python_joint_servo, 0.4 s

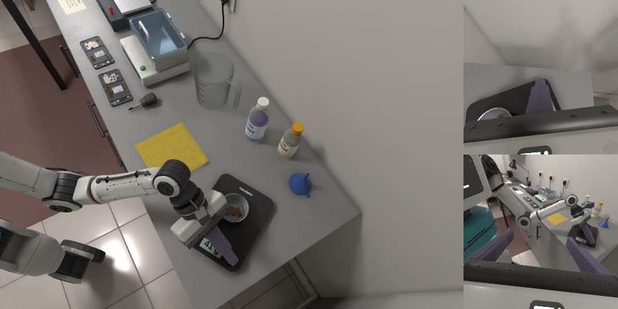R joints 49 34 -27 106 -67 86 -37, 392 -31 1106, -22 88 -41, 98 20 -10, 128. L joints 28 6 10 93 29 -83 145, 636 237 892, 64 -36 -68, -50 -87 0, 0. Torso joints 369. Camera 600 127 1636, -4 46 -89, 97 25 8
right.servo_j([0.849, 0.590, -0.480, 1.847, -1.161, 1.499, -0.654])
right.gripper.move(0.128)
left.servo_j([0.484, 0.100, 0.181, 1.622, 0.514, -1.454, 2.533])
left.gripper.move(0.000)
torso.move(0.369)

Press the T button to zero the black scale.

right.servo_j([0.850, 0.589, -0.480, 1.846, -1.161, 1.500, -0.654])
left.servo_j([0.473, 0.098, 0.183, 1.609, 0.515, -1.434, 2.520])
